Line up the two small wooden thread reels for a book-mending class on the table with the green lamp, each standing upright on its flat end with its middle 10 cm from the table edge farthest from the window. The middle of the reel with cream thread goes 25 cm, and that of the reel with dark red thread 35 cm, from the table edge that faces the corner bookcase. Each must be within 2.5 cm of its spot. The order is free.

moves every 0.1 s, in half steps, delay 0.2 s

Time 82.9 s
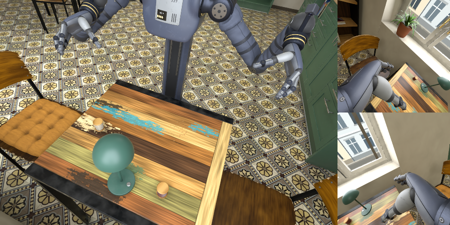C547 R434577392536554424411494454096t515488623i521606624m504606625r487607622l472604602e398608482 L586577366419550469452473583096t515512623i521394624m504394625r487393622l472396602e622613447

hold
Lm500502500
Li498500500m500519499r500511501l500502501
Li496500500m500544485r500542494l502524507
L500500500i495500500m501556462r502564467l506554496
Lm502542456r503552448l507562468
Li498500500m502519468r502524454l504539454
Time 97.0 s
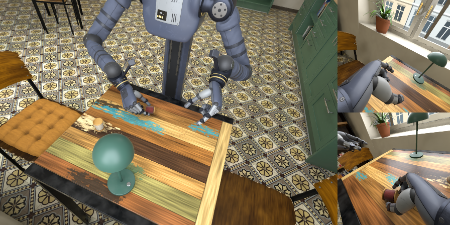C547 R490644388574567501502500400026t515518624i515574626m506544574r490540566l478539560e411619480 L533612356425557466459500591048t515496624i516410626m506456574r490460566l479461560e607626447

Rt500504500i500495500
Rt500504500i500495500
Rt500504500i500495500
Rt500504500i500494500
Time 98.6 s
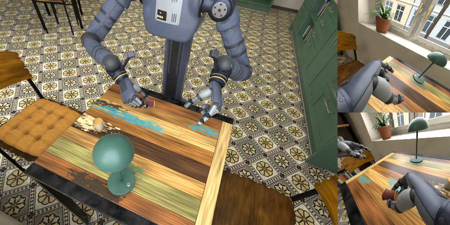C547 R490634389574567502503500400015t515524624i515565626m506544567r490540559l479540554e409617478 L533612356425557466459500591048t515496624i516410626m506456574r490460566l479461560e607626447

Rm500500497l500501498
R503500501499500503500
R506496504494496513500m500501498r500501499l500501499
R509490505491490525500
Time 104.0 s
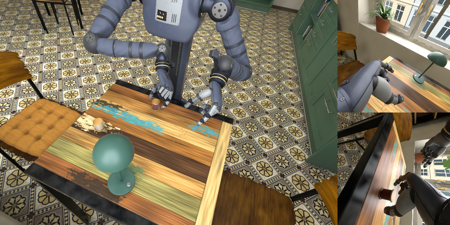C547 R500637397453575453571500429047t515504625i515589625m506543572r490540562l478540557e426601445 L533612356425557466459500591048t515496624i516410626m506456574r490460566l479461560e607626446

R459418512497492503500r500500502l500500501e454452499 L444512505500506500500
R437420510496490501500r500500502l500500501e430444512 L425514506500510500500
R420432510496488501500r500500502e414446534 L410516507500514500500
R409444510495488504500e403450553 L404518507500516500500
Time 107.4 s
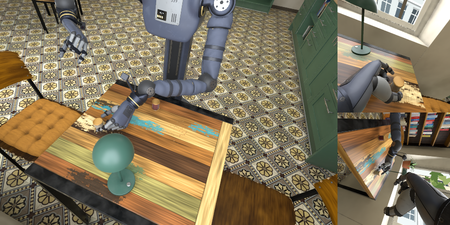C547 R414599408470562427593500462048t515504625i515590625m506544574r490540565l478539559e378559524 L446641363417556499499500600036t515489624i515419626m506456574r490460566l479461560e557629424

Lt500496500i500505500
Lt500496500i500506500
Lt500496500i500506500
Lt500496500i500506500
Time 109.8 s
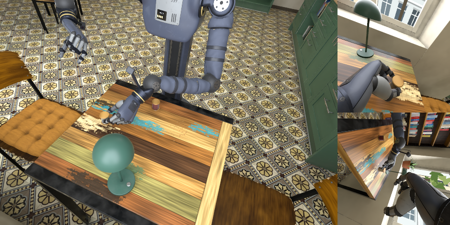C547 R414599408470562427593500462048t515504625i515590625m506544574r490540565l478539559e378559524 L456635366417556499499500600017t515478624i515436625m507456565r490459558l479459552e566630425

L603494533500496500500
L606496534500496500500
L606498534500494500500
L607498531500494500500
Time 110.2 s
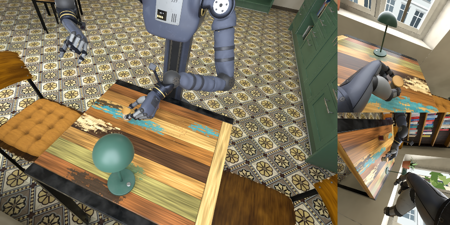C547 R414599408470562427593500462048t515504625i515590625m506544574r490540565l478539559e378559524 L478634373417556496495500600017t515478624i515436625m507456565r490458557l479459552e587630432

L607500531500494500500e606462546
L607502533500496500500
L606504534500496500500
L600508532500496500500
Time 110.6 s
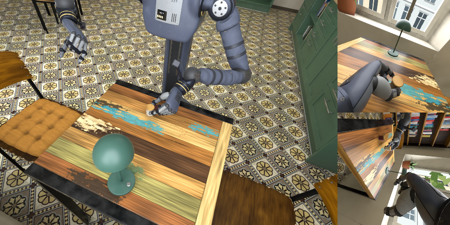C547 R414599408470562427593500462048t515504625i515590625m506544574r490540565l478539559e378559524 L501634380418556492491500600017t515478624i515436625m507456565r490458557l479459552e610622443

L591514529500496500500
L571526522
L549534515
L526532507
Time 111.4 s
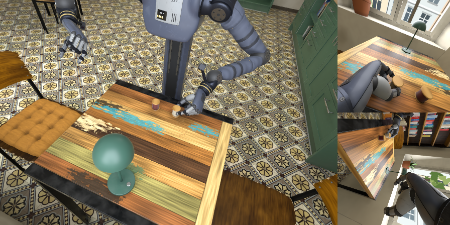C547 R414599408470562427593500462048t515504625i515590625m506544574r490540565l478539559e378559524 L524642386418556490488500599017t515478624i515436625m507456565r490458557l479459552e627610460

hold
L500500500t500496499i500504499
L500502500t501500500i500501500
Lt500502500i500498500
Lt500503500i500497500
Lt499504500i500496500
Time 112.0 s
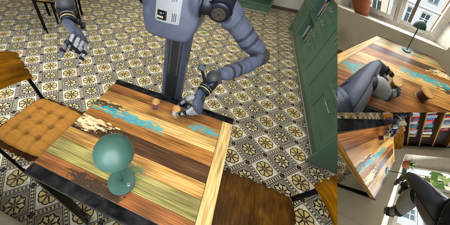C547 R414599408470562427593500462048t515504625i515590625m506544574r490540565l478539559e378559524 L524642387418556490488500599018t515479624i515436626m507456565r490458557l479459552e627610460

Lt500507500i500489500m500500502r500500502l500501502
L500496500t500514500i500482500m500501505r500502503l500500503
L500490500t500520500i500476500m500500506r500501506l500502505
L504476500t500520500i500478500m499500506e513484489
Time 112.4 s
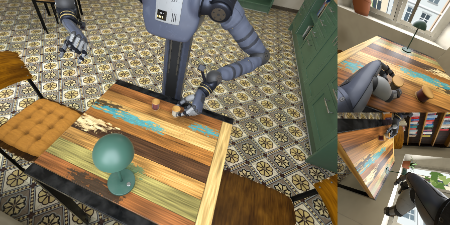C547 R414599408470562427593500462048t515504625i515590625m506544574r490540565l478539559e378559524 L524642387418556490488500599027t515484624i515428626m507456566r490459558l479459553e627610460

L511462500i500484500m499500504r500500504e520472486
L524444501500498500500t500505500m500500503l500500502e533452485
L539430502r500500502e545428489
L555430502m500500501e551406499
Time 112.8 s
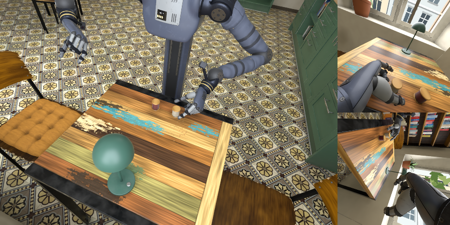C547 R414599408470562427593500462048t515504625i515590625m506544574r490540565l478539559e378559524 L525636387418556490488500599062t515506625i515401626m506457573r491460564l478461558e632604458

L565436502l501500501e547402522
L567450502e535420544
L563462501e521442554
L552474501e513458549
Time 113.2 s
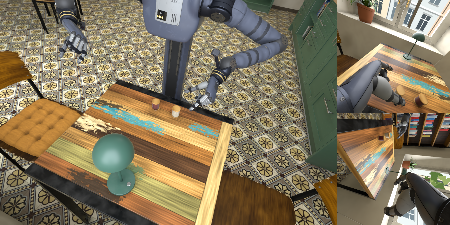C547 R414599408470562427593500462048t515504625i515590625m506544574r490540565l478539559e378559524 L538622387418557489487500599062t515506625i515400626m506457574r490460565l479461559e641584462

L539482500500500500500e506474536
L523492498e504486520
Le500496506
hold
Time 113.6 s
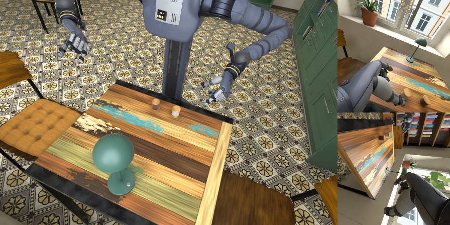C547 R414599408470562427593500462048t515504625i515590625m506544574r490540565l478539559e378559524 L548616387418557490488500599062t515506625i515400626m506457574r490460566l479461559e643578469

L500500500
hold
hold
hold
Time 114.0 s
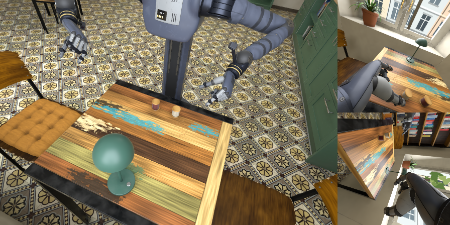C547 R414599408470562427593500462048t515504625i515590625m506544574r490540565l478539559e378559524 L548616387418557490487500599062t515506625i515400626m506457574r490460566l479461559e643578470

hold
hold
hold
hold
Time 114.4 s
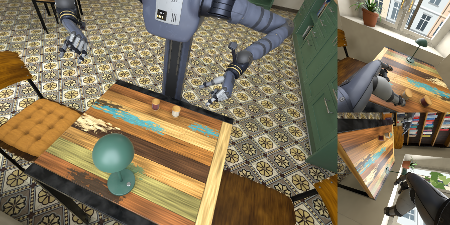C547 R414599408470562427593500462048t515504625i515590625m506544574r490540565l478539559e378559524 L548616387418557490487500599062t515506625i515400626m506457574r490460566l479461559e643578470

done
